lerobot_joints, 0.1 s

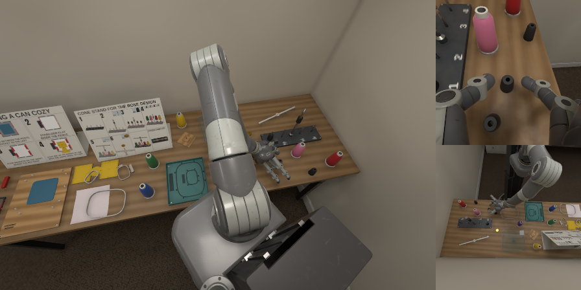R joints 22 67 -20 125 89 -39 115, 192 -424 82, -43 -65 -63, -85 53 2, 43, tips 0 -34 176, 30 125 157, 0 32 178, -30 122 160. Torso joints 906. Base. Head -36 58. Camera -4 116 980, 43 -31 -85, -59 -81 0
{"j1.pos": 22.0, "j2.pos": 66.8, "j3.pos": -20.1, "j4.pos": 124.6, "j5.pos": 88.7, "j6.pos": -38.7, "j7.pos": 114.9, "grip.pos": 28, "thumb_x.pos": 0.0, "thumb_y.pos": -34.4, "thumb_z.pos": 175.7, "index_x.pos": 30.3, "index_y.pos": 124.7, "index_z.pos": 156.8, "middle_x.pos": 0.0, "middle_y.pos": 31.9, "middle_z.pos": 177.7, "ring_x.pos": -30.3, "ring_y.pos": 121.9, "ring_z.pos": 159.5, "t1.pos": 905.7, "forward.pos": 0.0, "left.pos": 0.0, "turn_left.pos": 0.0, "pan.pos": -36.3, "tilt.pos": 58.1}

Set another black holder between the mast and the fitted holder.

{"j1.pos": 22.5, "j2.pos": 68.6, "j3.pos": -20.0, "j4.pos": 123.4, "j5.pos": 87.8, "j6.pos": -38.6, "j7.pos": 116.0, "grip.pos": 24, "thumb_x.pos": 0.0, "thumb_y.pos": -31.4, "thumb_z.pos": 175.7, "index_x.pos": 30.3, "index_y.pos": 124.5, "index_z.pos": 157.6, "middle_x.pos": 0.0, "middle_y.pos": 27.9, "middle_z.pos": 176.7, "ring_x.pos": -30.3, "ring_y.pos": 123.9, "ring_z.pos": 157.6, "t1.pos": 905.6, "forward.pos": 0.0, "left.pos": 0.0, "turn_left.pos": 0.0, "pan.pos": -36.3, "tilt.pos": 58.1}
